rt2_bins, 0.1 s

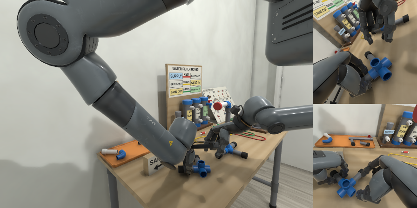R 362 138 74, -23 43 -87, 94 32 -9, 22, tips 17 20 124, 26 73 125, 6 44 75, -13 40 66. L 340 239 20, 8 -4 -100, -98 16 -9, 13, tips 18 -32 123, 25 -63 124, 6 -60 124, -14 -43 56. Camera -173 343 351, 99 1 -16, 1 -100 -4

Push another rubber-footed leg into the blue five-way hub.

0 128 128 128 128 128 128 196 128 128 128 128 128 128 128 128 128 128 128 128 132 125 128 128 126 103 254 128 128 128 128 128 128 128 128 128 128 128 128
